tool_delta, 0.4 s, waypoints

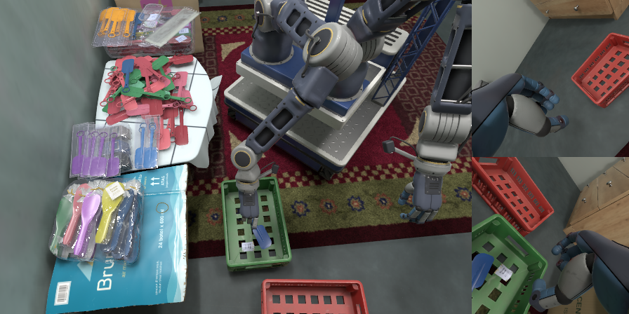R 45 823 297, 0 100 0, 4 0 -100, 30, tips 13 10 91, 13 68 92, 5 37 62, -8 34 56. L 400 626 243, 0 100 0, 3 0 100, 20, tips 13 -23 104, 18 -55 105, 3 -56 105, -11 -56 103. Camera 1065, 0 85 53, 100 1 0

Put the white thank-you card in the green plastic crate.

R501491482501500500499t500500500i500500500m500500499r500500500 L500500500500500500499t500500500i499500500m500500500r500500500
